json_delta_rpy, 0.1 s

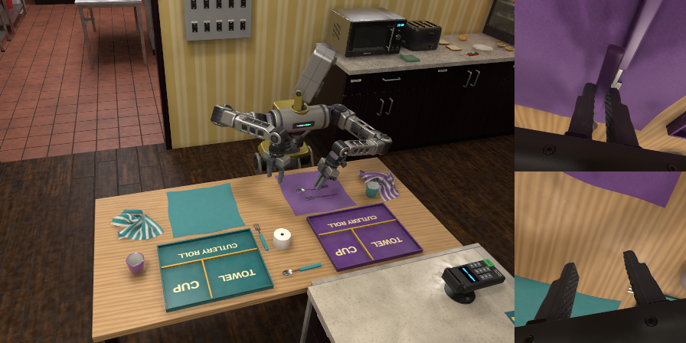R 424 -262 152, 0 0 -100, 87 49 0, 50. L 411 -39 52, 0 -41 -91, 100 0 0, 13. Base. Camera 1708 -798 1178, -77 27 -58, 30 95 4

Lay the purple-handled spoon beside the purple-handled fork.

{"left": {"position": {"x": -0.7, "y": -0.9, "z": -5.3}, "rotation": {"roll": 0.2, "pitch": 0.1, "yaw": -0.3}, "grip": 0.08}}
